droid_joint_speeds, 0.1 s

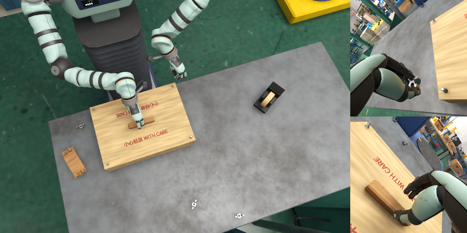R joints 60 11 -46 75 49 -101 86, 572 11 985, 2 -4 -100, 100 2 2, 36, tips 13 15 104, 18 63 105, 3 63 105. L joints 107 61 -121 127 79 -84 155, 435 233 1019, 0 0 -100, -83 -55 0, 10, tips 13 -28 105, 18 -51 105, 4 -50 105. Torso joints 336. Base. Camera 945 44 2091, -29 10 -95, 31 95 1

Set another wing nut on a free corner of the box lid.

[-0.27, 0.37, 0.21, 0.65, 0.25, -0.32, -0.01, 0.55, 0.000, 0.000, 0.000, 0.000, 0.000, 0.000, 0.000, 0.000, 0.000, -0.12, -0.22, 0.03, -0.12, -0.02, -0.02, 0.15, 1.00, 0.000, 0.000, 0.000, 0.000, 0.000, 0.000, 0.000, 0.000, 0.000, 0.000, 0.000, 0.000, 0.00]
